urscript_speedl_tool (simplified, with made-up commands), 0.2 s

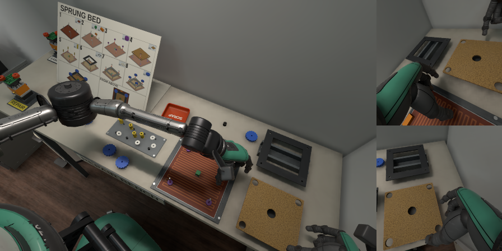R 297 533 41, -50 83 25, 81 34 48, 54, tips 15 -1 125, 15 94 126, 6 43 74, -10 40 66, -21 39 60. L 154 554 202, 10 96 -26, -92 -1 -39, 55, tips 15 1 125, 15 -95 125, 6 -43 74, -10 -40 66, -22 -39 60. Base. Camera 603, 3 83 56, 100 -4 0

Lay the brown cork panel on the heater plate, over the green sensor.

right: speedl(in_tool([0.000, 0.000, 0.000, 0.00, 0.00, 0.00]), a=5)
right: rq_move(110)
right: set_thumb([0.000, 0.000, 0.000])
right: set_index([0.000, 0.000, 0.000])
right: set_middle([0.000, 0.000, 0.000])
right: set_ring([0.000, 0.000, 0.000])
right: set_little([0.000, 0.000, 0.000])
left: speedl(in_tool([0.046, 0.010, 0.011, 0.23, 0.32, -0.59]), a=5)
left: rq_move(109)
left: set_thumb([0.000, 0.000, 0.000])
left: set_index([0.000, 0.000, 0.000])
left: set_middle([0.000, 0.000, 0.000])
left: set_ring([0.000, 0.000, 0.000])
left: set_little([0.000, 0.000, 0.000])
set_base([0.000, 0.000, 0.00])
